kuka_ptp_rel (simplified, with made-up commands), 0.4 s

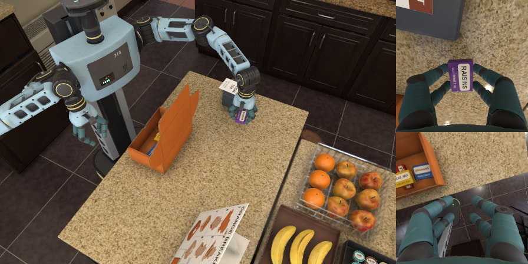R joints 117 76 -81 135 -72 103 -28, 348 -251 1058, 24 -1 -97, 0 -100 0, 30, tips 19 -23 131, 19 23 131, -19 22 131, -19 -23 131. L joints 106 29 -114 54 -69 85 43, 613 261 931, 0 0 -100, 93 37 0, 37, tips 19 24 131, 19 -29 131, -19 -27 131, -19 27 131. Torso joints 623. Base. Camera 1028 -439 1883, -42 43 -80, 73 68 -1

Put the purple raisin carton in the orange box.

R: PTP_REL {A1 0.02, A2 -0.06, A3 0.01, A4 -0.01, A5 0.02, A6 0.02, A7 0.05}
R: GRIP(30.1)
L: PTP_REL {A1 10.45, A2 12.87, A3 1.03, A4 23.67, A5 -0.15, A6 4.48, A7 10.14}
L: GRIP(22.5)
